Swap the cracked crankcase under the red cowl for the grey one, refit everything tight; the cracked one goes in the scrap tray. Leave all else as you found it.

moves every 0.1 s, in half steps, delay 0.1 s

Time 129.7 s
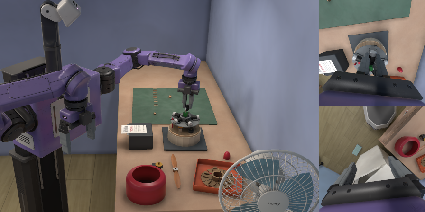C527 R441665512500600500557500582094e362626487 L537708666500600500597500474019e469665714

L505526497500510500500
L505534497
L502534498500506500500
L500530500
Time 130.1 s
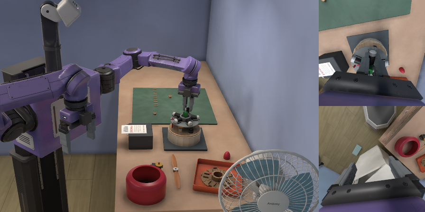C527 R441665512500600500557500582094e362626487 L538713666500600500595500470019e470666714

L498524500
L498516500
hold
hold
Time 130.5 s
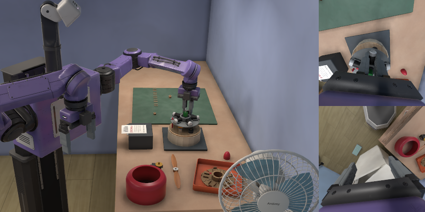C527 R441665512500600500557500582094e362626487 L537716666500600500595500470019e469666714

hold
hold
hold
L500500500
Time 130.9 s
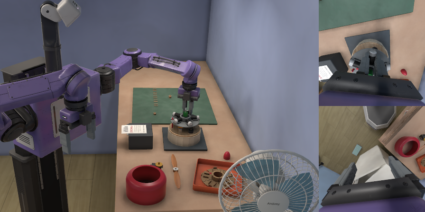C527 R441665512500600500557500582094e362626487 L537716666500600500595500470019e469666714

hold
L500500500500500500514
hold
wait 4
L500480500
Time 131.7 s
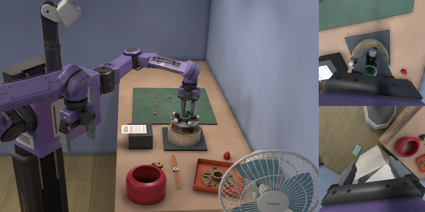C527 R441665512500600500557500582094e362626487 L537716666500600500595500470033e469666714

L500456500
L499422496
L496396489
L489382472
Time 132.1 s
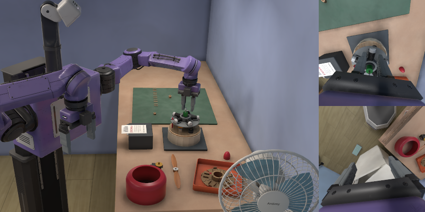C527 R441665512500600500557500582094e362626487 L537706665500600500595500470033e470666714

L480382452500500500539
L469406424
L458434399
L451472382
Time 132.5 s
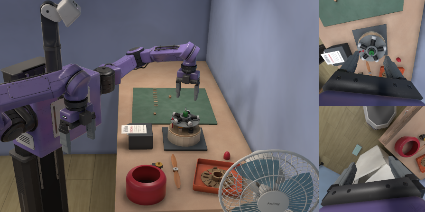C527 R441665512500600500557500582094e362626487 L533690655500600500595500470072e477664711

L449500373
L447524373
L447536373
L446542375
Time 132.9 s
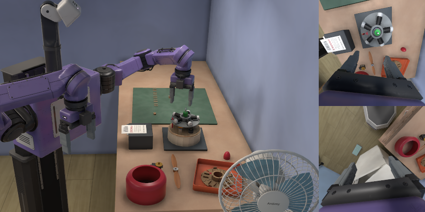C527 R441665512500600500557500582094e362626487 L525692635500600500595500470072e487664704

L446542375
L447544373
Re500498500 L447544373e573522417
L447544373
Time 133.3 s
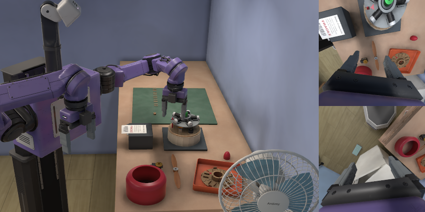C527 R441665512500600500557500582094e362626487 L517698615500600500595500470072e498667694

L449544373
L449544373
L449544373e555528384
L447544373e547528380
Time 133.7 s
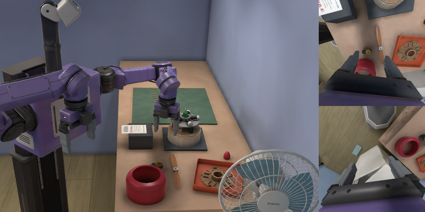C527 R441665512500600500557500582094e362626487 L509705595500600500595500470072e508670677

L446544375e538528377
L446544375e528528373
L448542375e518526371
L450542378e508528371
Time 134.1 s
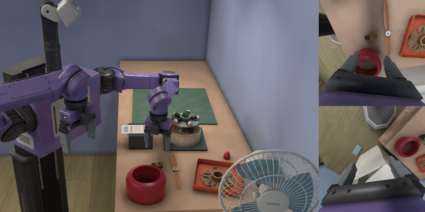C527 R441665512500600500557500582094e362626487 L500712576500600500595500470072e514675656

L453540384e499528378
L462534404
L472526428
L485516459
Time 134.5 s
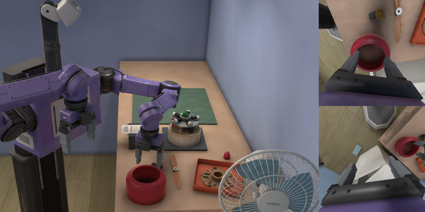C527 R441665512500600500557500582094e362626487 L493718559500600501595500470072e513678639

L493508481
hold
hold
hold
L500518498
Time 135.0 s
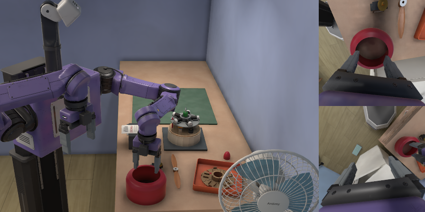C527 R441665512500600500557500582094e362626487 L492719557500600500595500470072e513679637

L500536498
L500550500e492536499
L500550500
L500536500
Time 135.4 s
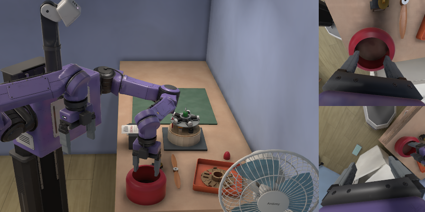C527 R441665512500600500557500582094e362626487 L492724557500600500595500470072e512683637

hold
hold
hold
hold
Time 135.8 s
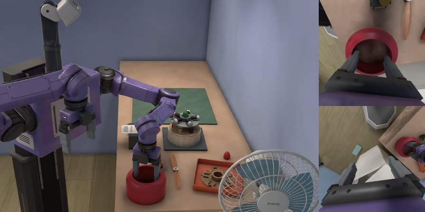C527 R441665512500600500557500582094e362626487 L493728556500600500595500470072e512685637

L500500502500500500518
hold
hold
hold
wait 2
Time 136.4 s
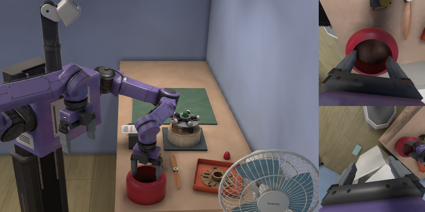C527 R441665512500600500557500582094e362626487 L493728557500600500595500470087e512685638

L500476500
L501452506
L510418522e512448514
L518400546e514440539
L530394572e513436567
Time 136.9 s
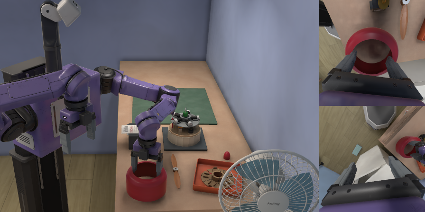C527 R441665512500600500557500582094e362626487 L493720558500600500595500470087e513678640

L540400596e508440593
L547414614e501448614
L552428623e491456624
L553438629e480466628
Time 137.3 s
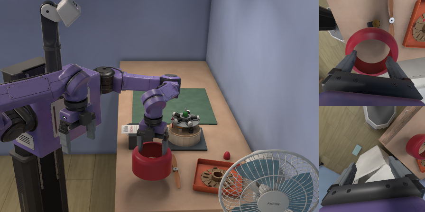C527 R441665512500600500557500582094e362626487 L499705573500600499595500470087e514670656

L555446631e468470628
L556450633e460480627
L558452636e451484621
L558450636
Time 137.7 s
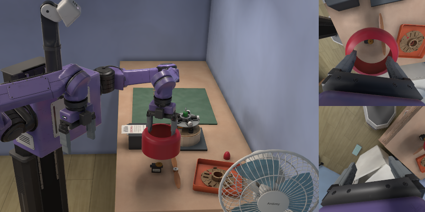C527 R441665512500600500557500582094e362626487 L508696593500600499595500470087e508666676

L558452636
L556450635
L556452635
L556452635
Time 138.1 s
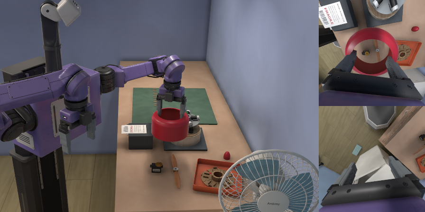C527 R441665512500600500557500582094e362626487 L517688615500600499595500470087e498664693

L558454636
L557456638
L557464638
L555480629
